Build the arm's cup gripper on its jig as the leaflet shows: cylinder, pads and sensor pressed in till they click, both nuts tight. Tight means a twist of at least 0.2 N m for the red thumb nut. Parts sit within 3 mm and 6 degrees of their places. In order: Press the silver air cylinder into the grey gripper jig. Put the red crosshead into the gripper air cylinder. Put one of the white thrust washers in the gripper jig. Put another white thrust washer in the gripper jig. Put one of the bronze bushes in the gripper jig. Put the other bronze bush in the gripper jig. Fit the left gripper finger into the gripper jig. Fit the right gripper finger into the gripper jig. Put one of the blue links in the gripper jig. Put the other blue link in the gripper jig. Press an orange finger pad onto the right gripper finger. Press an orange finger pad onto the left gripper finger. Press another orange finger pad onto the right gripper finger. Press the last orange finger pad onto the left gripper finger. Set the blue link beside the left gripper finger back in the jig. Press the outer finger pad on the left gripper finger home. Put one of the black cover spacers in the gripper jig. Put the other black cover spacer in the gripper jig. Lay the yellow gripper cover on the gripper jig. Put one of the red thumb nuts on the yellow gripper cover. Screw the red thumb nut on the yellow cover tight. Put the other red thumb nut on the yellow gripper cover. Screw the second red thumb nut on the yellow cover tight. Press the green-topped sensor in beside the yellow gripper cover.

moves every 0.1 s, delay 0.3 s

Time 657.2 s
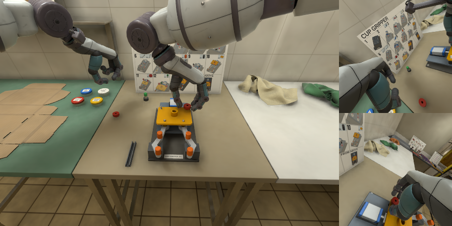C536 R515575364500600499599500488031t522533653i534584655m509584655e579488313 L441568392499600500448499415007t524462633i526422636m508446593e355505282

R500499499500462500500
R500499499500451500500e533492485
R500501498500447501500
R501500498500446501500e557519485
R501500499501446501500e567539486
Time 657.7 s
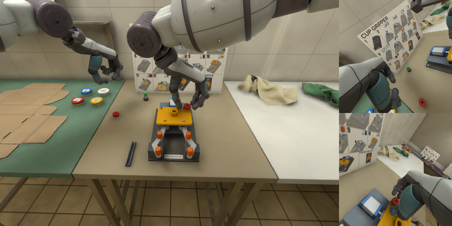C536 R515575364501600499597500523031t522533653i534584655m509584655e584486310 L441568392499600499448499415007t524462633i526422636m508446593e355505282

R502501500501446502500
R502501500500447502500
R501499499500449502500e550522473
R501500499500453502500
R502500500500457502500e532518480
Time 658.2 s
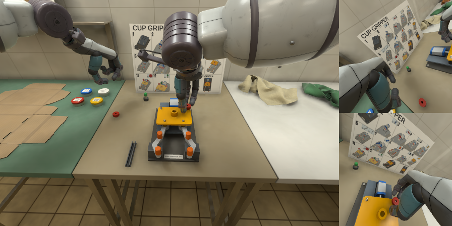C536 R514575364502600498534501594031t522533653i534584655m509584655e612496302 L441568392499600500448499415007t524462633i526422636m508446593e355505282

R502500501500461502500
R501500501500464503500
R501501500499466502500
R501500501499466502500
R501500501499466502500e505533505
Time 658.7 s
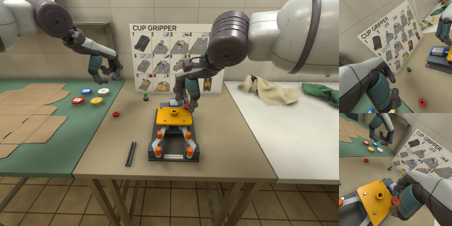C536 R515575364503600499451502587031t522533653i534584655m509584655e630506292 L441568392499600500448499415007t524462633i526422636m508446593e355505282

R501501501499466501500
R501502501499465501500
R500501501499462501500
R501501501499460500500e480521521
R500500501498457500500
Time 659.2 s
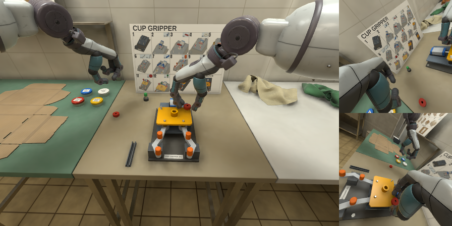C536 R515575364501600500409501541031t522533653i534584655m509584655e634520293 L441568392499600500448499415007t524462633i526422636m508446593e355505282

R499500501498451500500e461512531
R499501501499447499500
R499500501499446499500e451501531
R499501501499446499500e449494529
R499500501499446498500e449492525
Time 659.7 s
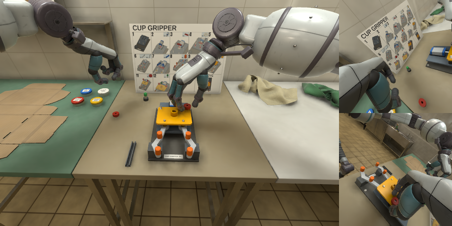C536 R516575364500600500407500464031t522533653i534584655m509584655e622530305 L441568392499600500448499415007t524462633i526422636m508446593e355505282

R498500500499446497500e450478520
R498500500500446497500e453455513
R498499500500451498500e459445506 Le500500500
R499497500500461498500e469458502
R501499500500474498500t500502500i500497500m500496500e481475500
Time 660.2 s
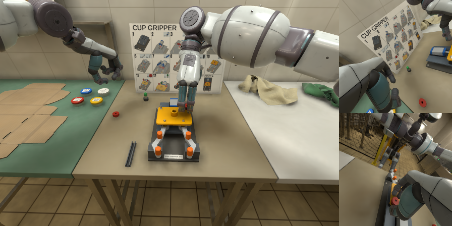C536 R515575364498600499480499402031t522533653i534584655m509584655e597527318 L441568392499600499448499415007t524462633i526422636m508446593e355505282

Rt500504500i500495500m500494500
R501500500500497499500i500495500
Rt499504500i500495500m500494500
Rt499503500i500495500m500494500
Rt500503500i500495500m500500499
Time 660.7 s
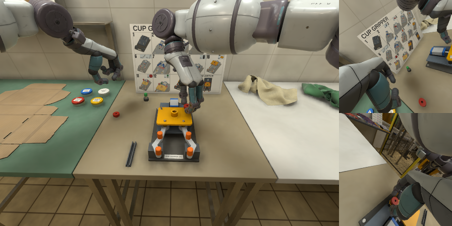C536 R515575365499600499539499408026t522534653i534581655m509581655e585510320 L441568392499600500448499415007t524462633i526422636m508446593e355505282

Rt500499500i500495500
Rt500506498i499497499m500494498
Rt501513496i499495497m499490497
Rt501516496i499494497m499490497
Rt501514496
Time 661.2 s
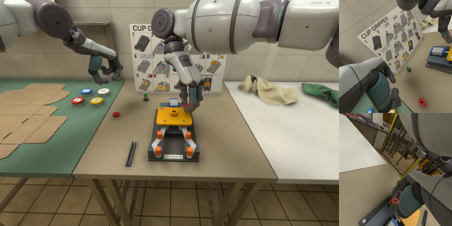C536 R515575365500600499540499408019t522537653i534575655m509578655e584509320 L441568392499600500448499415007t524462633i526422636m508446593e355505282

Rm500492497
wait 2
R500500500500511500500e499487497
R500500500500524500500e506486494
R500500500500538500500t500514496i498494498m500491497e518494492
R501501500500548500500t500513496m500492497
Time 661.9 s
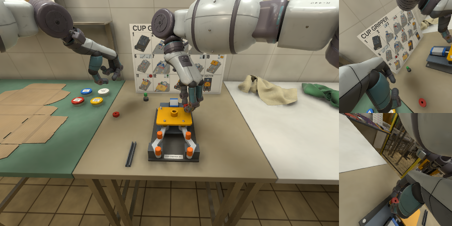C536 R515575364500600499538499408016t522539653i534575654m509576655e584509320 L441568392499600500448499415007t524462633i526422636m508446593e355505282

R501500500500553501500t500514496
R501500500500554501500t501516495i499492498m499490496
R501501499500554501500t501518495m499489496e554514478
R501500499501554501500t501519494i499491497
R501500500501555502500
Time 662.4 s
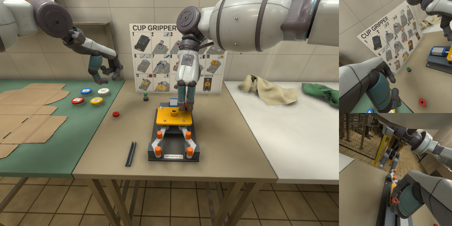C536 R515575364501600499460500408016t522539653i533575654m509576655e595507315 L441568392499600500448499415007t524462633i526422636m508446593e355505282

R500500499501554502500e544484465
R500500499501550502500
R500500499501547502500e523467468
R500500500501542501500
R500500499501536501500e498453476
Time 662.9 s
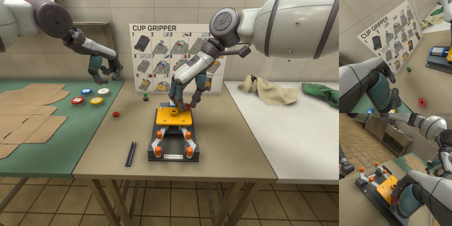C536 R515575364502600498401502484015t522539653i534574654m509576655e620506301 L441568392499600500448499415007t524462633i526422636m508446593e355505282

R499500499502533500500
R499500500502531500500e476444481
R500500499501526500500e482463487
R500500499500523500500e492484494
R500500500500522499500e497494498
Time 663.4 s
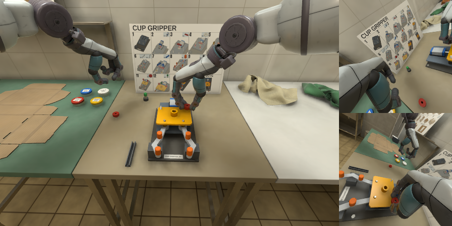C536 R515575364501600498415501553015t521539653i534574654m509575655e622483287 L441568392499600499448499415007t524462633i526422636m508446593e355505282

R500500499501521499500e496497500
R499500499501523499500e496499503
R499500500501527499500e498507508
R499500500501531499500e499514513
R499500500500533499500e497521519
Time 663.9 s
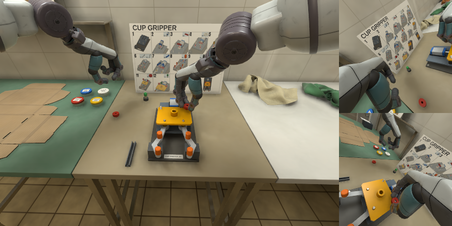C536 R515575364500600498446501584015t521539653i534574654m509576655e617473284 L441568392499600499448499415007t524462633i526422636m508446593e355505282

R499501500500539499500e491528527
R499500500500546499500e478523531
R499500501500550499500e470524535
R498500501500551498500e463527538
R499500501500552498500
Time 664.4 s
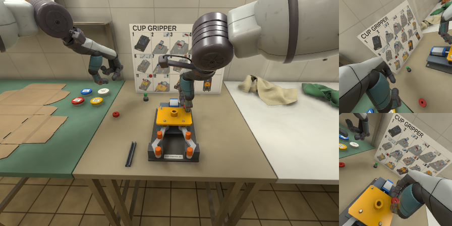C536 R515575364499600499508501600015t521539653i534574654m509576655e616482292 L441568392499600500448499415007t524462633i526422636m508446593e355505282

R499501501499553498500e448499525
R499500500499553498500t503520494m499489495e446491519
R499500500499553498500
R499500500499546498500e462496511
R500500501499535499500e468488504
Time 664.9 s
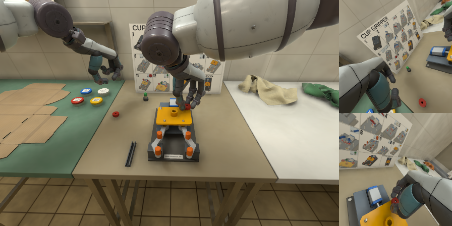C536 R515575364499600499586501550015t521539653i534573654m509576655e597491308 L441568392499600499448499415007t524462633i526422636m508446593e355505282

R499500500499521499500
hold
hold
hold
Rt501515496i498494499m500491497
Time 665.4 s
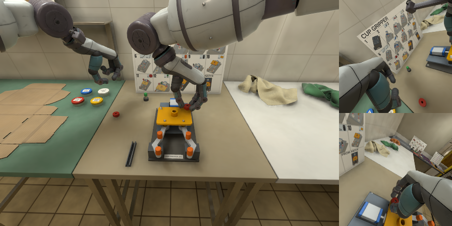C536 R515575365500600499599500488015t522540653i534574654m509575655e580488313 L441568392499600500448499415007t524462633i526422636m508446593e355505282

Rt500507498i499497499m500496498
Rt500499500i500499500m500499500
Ri500500499m500500499
Rm500500499
Rt500499500i500501500m500501500
Rt500498500i500502500m500502500
Rt500494500i500506500m500506500
Ri499508500m500508499
Rt499497500m500505499
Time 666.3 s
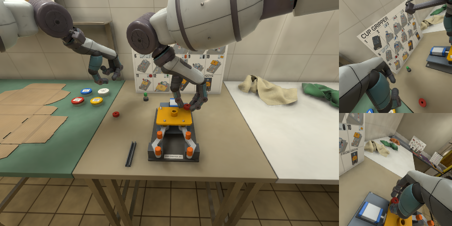C536 R515575364500600499599499489019t522538653i534576654m509578655e579488313 L441568392499600499448499415007t524462633i526422636m508446593e355505282

Ri500502500m500501500
R500500500500492500500
R500500500500481500500
R500499500500467500500e517492491
R500499499500455501500
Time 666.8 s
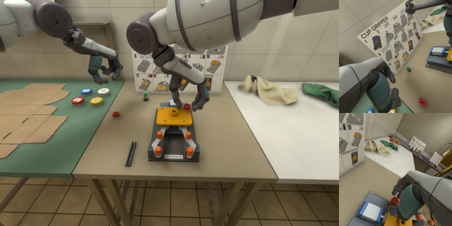C536 R515575364500600499600499490032t521532653i534584654m509585654e580488313 L441568392499600499448499415007t524462633i526422636m508446593e355505282

R501499498500448501500e540493482
R501500498501446501500e552511484
R500500499501446501500e563531486
R501501500500446501500e566538483
R502501500500447502500
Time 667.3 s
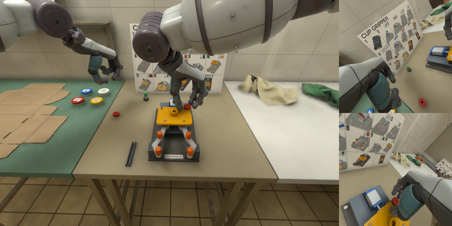C536 R515575364501600498585501552031t521532653i534584654m509584654e591485308 L441568392499600499448499415007t524462633i526422636m508446593e355505282

R502501499500448502500e555525473
R502500498501452502500
R502499499501456502500e536520478
R501500501500459502500
R501500502499463502500
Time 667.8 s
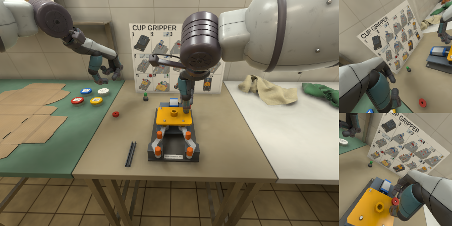C536 R514575364502600498503502600031t521532653i534584654m509584654e620500298 L441568392499600500448499415007t524462633i526422636m508446593e355505282

R501501501499465502500e514517493
R501500501499466502500
R501500501499466502500e506532504
R501501501499466502500
R501502501498466501500
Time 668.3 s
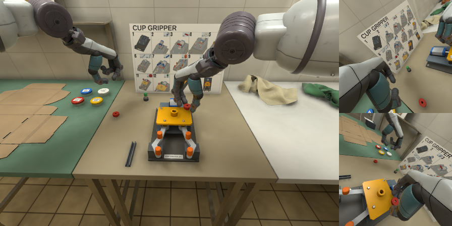C536 R515575364502600500434502575031t521532653i534584654m509584654e633509291 L441568392499600500448499415007t524462633i526422636m508446593e355505282

R501500501499464501500
R500500500499461501500
R500501500498458500500e475520524
R500501501498453499500
R499501502499449499500e456510533
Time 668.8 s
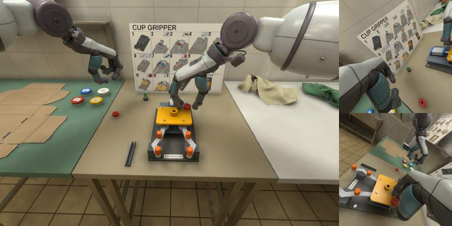C536 R515575364501600500402501520031t521532653i534584654m509584654e632523295 L441567392499600500448499415007t524462633i526422636m508446593e355505282

R499501501499446499500
R498500501498446499500e447494531
R498501500498446498500
R498501500499446498500e450484522
R498501500500445498500e453461515
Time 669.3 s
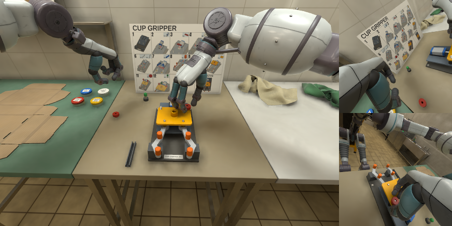C536 R516575364499600501423500436031t521532653i534584654m509584654e614532310 L441568392499600500448499415007t524462633i526422636m508446593e355505282

R499498501500447498500e456445509
R499498500500457498500e465454503 Le500500500
R500499500500470498500t500501500m500499500e476469501
R501500500500484498500t500504500i500497500m500495500
R501500500500494498500
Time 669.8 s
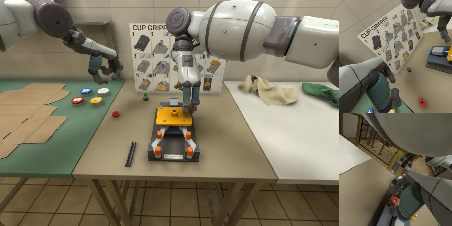C536 R515575364498600499512499401031t521532653i534584654m509584654e590518319 L441568392499600499448499415007t524462633i526422636m508446593e355505282

R501500500t500504500i500497500m500495500
Rt500503500i500497500m500495500
Rt500503500i500497500m500495500
Rt500503501i500497501m501500500
Rt500498500i500497500
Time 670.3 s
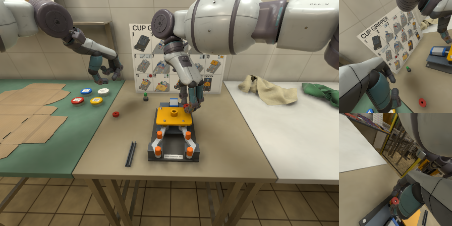C536 R515575364500600498540498408023t521536653i534581654m509579654e584510320 L441568392499600499448499415007t524462633i526422636m508446593e355505282

Ri500495500m500501499
Ri500495500
Rt500506499i499499499m500497499
Rt501517496i498494497m500492497
Rt502526492i498490496m499488495
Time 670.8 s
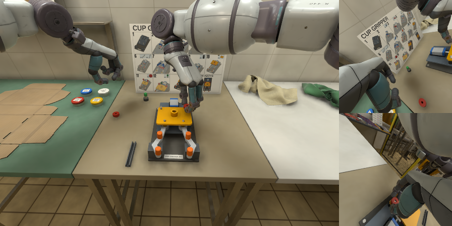C536 R515575364501600498540498408021t522536653i534576655m509578655e584510320 L441568392499600500448499415007t524462633i526422636m508446593e355505282

Rt502519494i499491497m499491496
hold
Rm500490497
hold
hold
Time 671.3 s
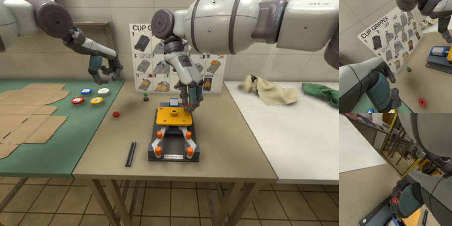C536 R515575365501600498540498408015t522540653i534574654m509577654e584510320 L441568392499600499448499415007t524462633i526422636m508446593e355505282

R500500500500511500500e500486496
R500500500500523500500e504483494
R500500499501536500500t501521493i498491497m499489495
R501500500501546501500t501520493m499490495
R501500500500551501500t500518494i498492497m499491496e539505487
R501500499500552501500t501521493i498491497m499490496
R500500499500552501500t502523492i497489497m499488495e552513479
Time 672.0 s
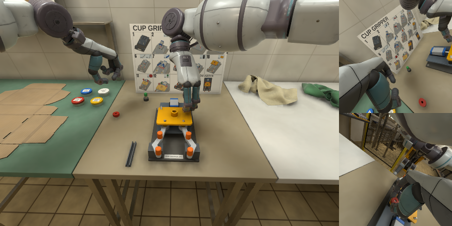C536 R515575364501600499500499400015t522540653i534574654m509576654e587506318 L441568392499600500448499415007t524462633i526422636m508446593e355505282

R500500499500551502500t502526491i497488496m499487494
R500500499501551502500
R500500499501551501500e544487467
R500500500501550502500m500488495
R499500500501548502500e527472468
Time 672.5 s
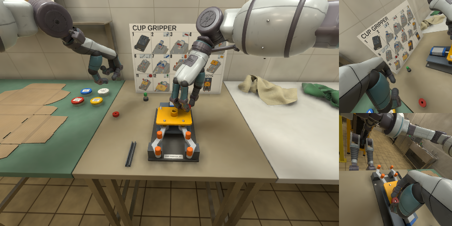C536 R515575364502600498418500442014t522540653i533574654m508576654e610510309 L441568392499600500448499415007t524462633i526422636m508446593e355505282

R499499500502543501500
R499499500502537501500e503456475
R499500500501534501500
R499500500501530500500e481447482
R499500500501525500500
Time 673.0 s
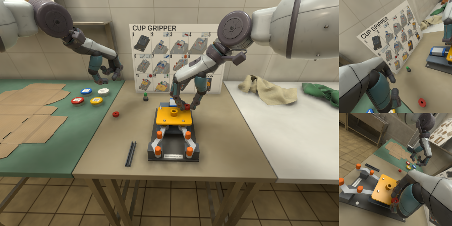C536 R515575364501600498403502526014t522540653i533574654m508576654e625497293 L441568392499600499448499415007t524462633i526422636m508446593e355505282

R500500500501522500500e484470490
R500500500500522500500e495490496
R500500501500522500500e498498500
R500500501500524499500e496498502
R499500501501527499500t501523492i499491497m500489495e496502505
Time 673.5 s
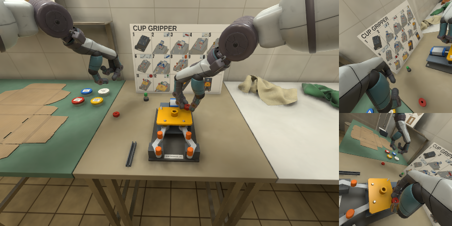C536 R515575364500600499428501569014t521540653i533574654m508576654e618474284 L441568392499600499448499415007t524462633i526422636m508446593e356505282

R499500501501528499500t501519494i499492498m500490496e499510509
R500500501500531499500t502521493e500519515
R500500501500539499500t504524492i498491497m500487495e495527524
R500500502500546499500t505526491i497490496m499485494e489536533
R499500502500549499500e481544540
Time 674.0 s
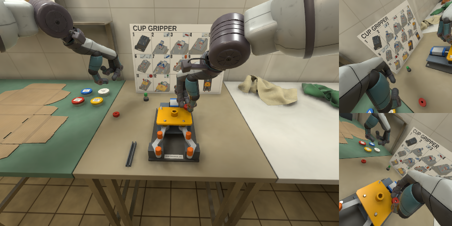C536 R515575364500600499468501595015t519540652i534573654m509577654e617475286 L441568392499600500448499415007t524462633i526422636m508446593e355505282

R500500501500548499500i498490496m499485493e473543540
R501500501500539499500t507527490
R501500500500528498500
R501500499500515498500t510527490i498492497
R501500499499506499500
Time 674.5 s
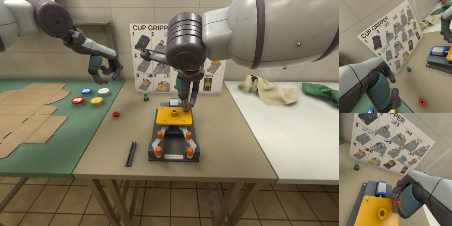C536 R515575364499600499548501588014t516540652i533572653m509577654e611495302 L441568392499600499448499415007t524462633i526422636m508446593e355505282

Rt512527491
hold
R501500500499505499500t513527491m499484493
R501500500499522500500
R501500500500534500500
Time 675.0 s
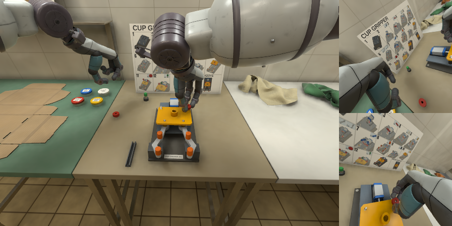C536 R514575364500600499564500577014t515540652i534572653m509578654e604496307 L441568392499600499448499415007t524462633i526422636m508446593e355505282

R500500500500525499500t514527491
hold
hold
Rm498483492
Rt507519494i498494498m499488495
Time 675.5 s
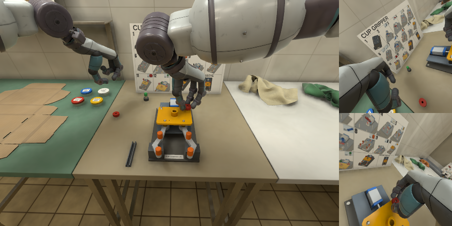C537 R515575364500600500586500551014t519541652i534572653m509578654e596497311 L441568392499600499448499415007t524462633i526422636m508446593e356505281

Rt502506499i499498500m500496499
Rt500499500i500501500m501500500
Rm500501500
Rt500500499i500501500
Rt501500500i500501500m500501500
Rt501498500i500503500m500503500
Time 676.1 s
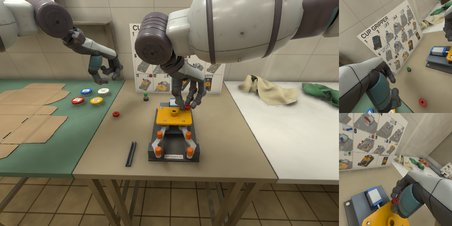C536 R515575364501600499586500551017t519539653i534573654m509579655e595497312 L441568392499600499448499415007t524462633i526422636m508446593e355505282

Rt501494500i500508500m500506500
Rt502493500i499510500m500504500
Rt501496500i499507500m500501499
Ri499502501m500499500
hold
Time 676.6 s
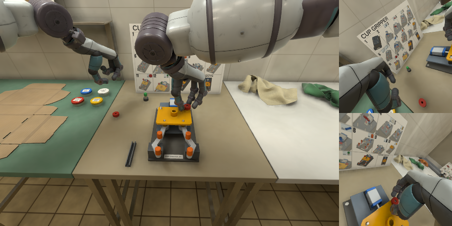C536 R515575364501600499586500550027t520534653i534580654m509584655e595497312 L441568392499600500448499415007t524462633i526422636m508446593e355505282

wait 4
R501501501
hold
hold
hold
R499491500t500498501i500502500m500503500e499494498 L500493500
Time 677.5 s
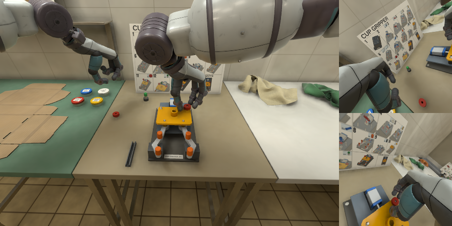C536 R515575364501600499586500550032t521532653i533584655m509584655e595497312 L441568392499600500448499415007t524462633i526422636m508446593e355505282

R495482500500498500500t500497501i500503500e496489497 L499484500
R479480503500492500500m500503500e488488500 L496473499
R462486506500485500500e478492505 L491466499
R449493509500480500500e470496509 L477468501
R442499511500477500500e466500511 L463475502
R439501511500475500500e466503511 L459485502
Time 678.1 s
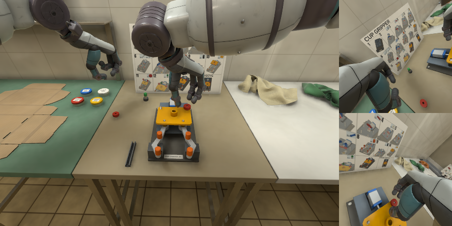C536 R511570365500600499584500555037t521529654i533586655m509587655e593494311 L440561392499600500448499415007t524462633i526422636m508446593e355503281

R439501511500475501500e467504510 L462495501
R440500511501476501500e468505509 L472500501
R441500511501476502500e469506508 L482500501
R441503511501475502500e468509508 L492501501
R444507511501476501500e471513508
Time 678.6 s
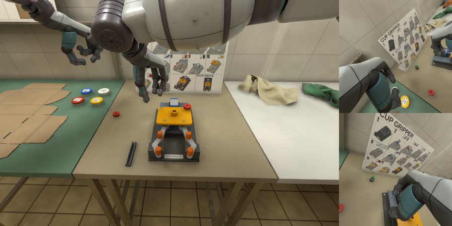C536 R481568371502600498554501584038t521529654i533587655m509587655e575494317 L424550392499600500448499415007t524462633i526422636m508446593e350504274

R458521508501483501500e478520509 L500500500
R474535504500490502500e487521508
R489534502500495502500e496518506
R497524501
R501513500501500501500
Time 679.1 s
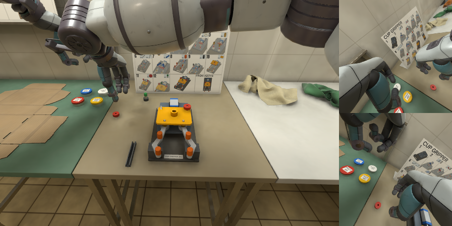C536 R452572376502600498516501599038t521529654i533587655m509587655e558500321 L419550392499600499448499415007t524462633i526422636m508446593e349505273

hold
hold
hold
R496507500
R493513501
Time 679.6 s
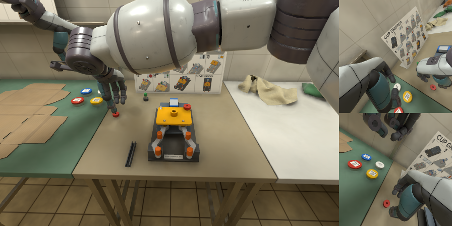C536 R449583377501600499512501599038t521529654i533587655m509587655e556505323 L419550392499600499448499415007t524462633i526422636m508446593e349505273

R492518501
R494519501
R497518500e496508502
R499513500e497504501
R500507499
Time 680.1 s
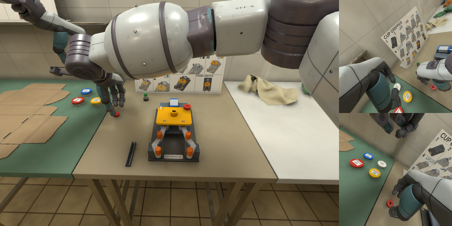C536 R447587377501600499512501599038t521529654i533587655m509587655e554509324 L419550392499600499448499415007t524462633i526422636m508446593e349505273

hold
hold
Rt501504500i500497500m500497500
Rt501507500i500494500m500494500
Rt500507500
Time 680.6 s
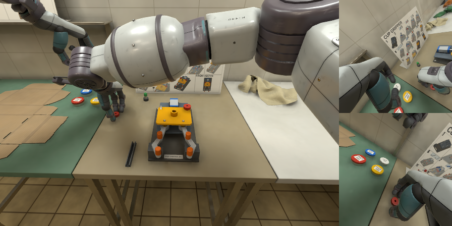C536 R446593377501600499512501599038t521529654i533587655m509587655e553511325 L419550392499600499448499415007t524462633i526422636m508446593e349505273

Rt500506500i500494500m500494500
Rt500506500i500494500m500494500
Rt500506500i500494500m500494500
Rt500506499i500494499m500494499
Rt500505498i500497499m500498499
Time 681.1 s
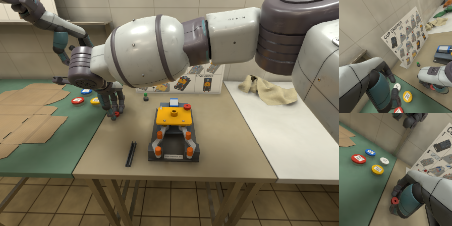C536 R446593377501600499512501599023t521536654i533579655m509580655e553511325 L419550392499600499448499415007t524462633i526422636m508446593e349505273

Rt501510497i499496498m500497498
Rt501515495i499494498m499495497
Rt501516495i499493498m499493497
Rt501515496
hold
